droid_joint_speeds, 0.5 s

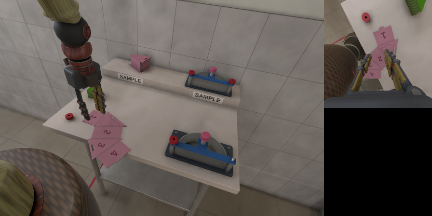R joints -24 2 31 124 -2 24 118, 370 152 92, 1 -1 -100, 100 -3 1, 44. Torso joints 259. Camera 111 -290 515, 66 39 -64, 57 -82 8

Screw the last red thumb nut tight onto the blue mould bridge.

[-0.45, 0.12, 0.01, -0.14, -0.01, 0.01, -0.53, 0.66, 0.000]
